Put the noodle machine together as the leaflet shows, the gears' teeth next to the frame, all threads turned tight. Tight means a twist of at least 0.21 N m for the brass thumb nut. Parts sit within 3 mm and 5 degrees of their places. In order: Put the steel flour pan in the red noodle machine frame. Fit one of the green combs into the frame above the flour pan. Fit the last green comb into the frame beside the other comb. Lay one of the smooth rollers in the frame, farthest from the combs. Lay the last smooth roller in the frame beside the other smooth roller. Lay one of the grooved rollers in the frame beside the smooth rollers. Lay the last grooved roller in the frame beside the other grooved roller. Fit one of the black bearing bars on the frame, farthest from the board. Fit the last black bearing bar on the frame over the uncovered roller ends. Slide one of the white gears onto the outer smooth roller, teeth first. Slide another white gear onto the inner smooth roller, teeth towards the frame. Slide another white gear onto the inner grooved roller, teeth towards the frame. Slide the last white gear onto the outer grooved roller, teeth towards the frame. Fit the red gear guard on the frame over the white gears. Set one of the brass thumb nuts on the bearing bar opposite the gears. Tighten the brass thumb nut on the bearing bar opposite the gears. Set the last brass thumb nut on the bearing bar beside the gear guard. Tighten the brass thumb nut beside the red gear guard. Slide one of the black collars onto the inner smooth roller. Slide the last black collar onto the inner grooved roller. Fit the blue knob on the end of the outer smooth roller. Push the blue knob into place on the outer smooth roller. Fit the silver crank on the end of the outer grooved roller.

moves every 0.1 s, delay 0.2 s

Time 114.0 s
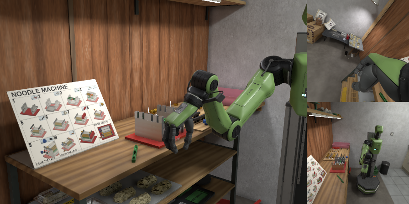C512 R522584472504600502412504452026t515526625i524567626m506567625r490540566e571585529

hold
R500500500500500500500
B501500500
B509500493
B524500481
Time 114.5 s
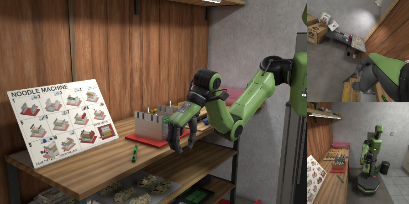C512 R524583470504600502414505450026t515526625i524567626m506567625r490540566e572584526

B540499468
B549498461
B550498460
R500500501 B543499467
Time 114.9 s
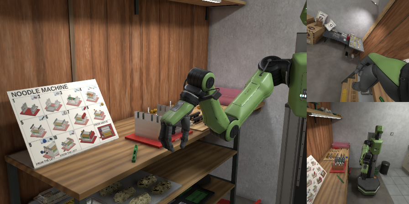C512 R518582471504600501412504453026t515526625i524567626m506567625r490540566e565584524

B529499478
B512500489
R502498501 B501500488
B498500475
